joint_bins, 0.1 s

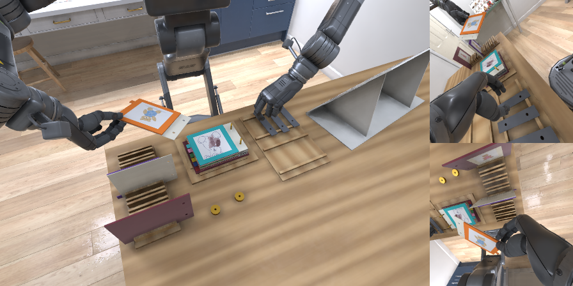R joints 85 47 -85 62 -64 102 -113, 467 -268 190, -62 71 -34, 22 -26 -94, 0, tips 13 41 124, 22 55 125, 4 54 125, -10 43 56, -22 42 50. L joints 84 50 -108 100 112 -37 -51, 428 145 52, 1 -3 -100, -14 99 -3, 29, tips 15 -25 124, 23 -69 125, 6 -69 125, -10 -40 66, -21 -39 60. Torso joints 324. Base. Camera 870 -165 556, -59 18 -79, 30 96 0

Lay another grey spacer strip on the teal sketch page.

128 128 128 128 128 128 128 1 128 128 128 128 128 128 128 128 128 128 128 128 128 128 128 125 127 128 126 128 130 126 78 128 128 128 128 128 128 128 128 128 128 128 128 128 128 128 128 128 128 128
